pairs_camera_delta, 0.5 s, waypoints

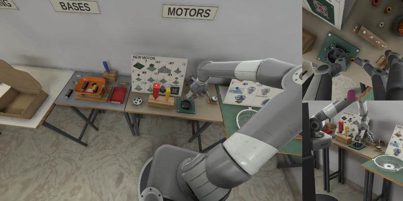R 323 -25 889, 4 54 84, 93 -33 16, 12, tips 0 -20 175, 30 100 173, 0 15 178, -30 106 172. Base. Camera 808, 0 -56 -83

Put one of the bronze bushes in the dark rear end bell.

position x=-48 y=+27 z=-9 rotation rx=-0.5 ry=-0.4 rz=+0.3 grip=-12 thumb thumb_x=+0 thumb_y=+4 thumb_z=-1 index index_x=+0 index_y=+0 index_z=+0 middle middle_x=+0 middle_y=-7 middle_z=-2 ring ring_x=+0 ring_y=+5 ring_z=-4
